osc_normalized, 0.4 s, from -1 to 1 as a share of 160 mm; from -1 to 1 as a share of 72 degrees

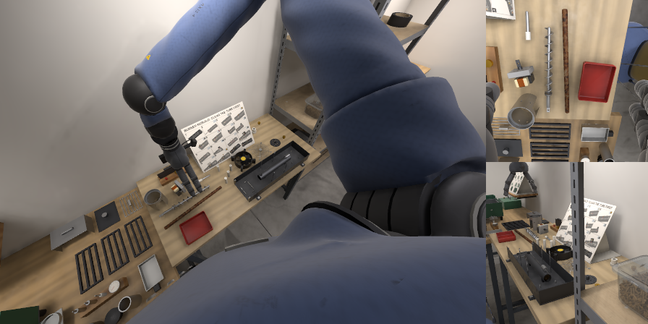R 531 45 1148, -2 2 -100, -98 -21 2, 152, tips 0 -92 177, 15 90 178, -15 90 178. Base. Head -24 55. Camera 124 -33 1727, 52 -23 -82, -41 -91 0

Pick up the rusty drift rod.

[0.025, -0.027, 0.006, -0.014, -0.010, 0.007, -1.00, 0.000, 0.000, 0.000, 0.000, 0.000, 0.000, 0.000, 0.000, 0.000, 0.000, 0.000, 0.000, 0.000, 0.000]
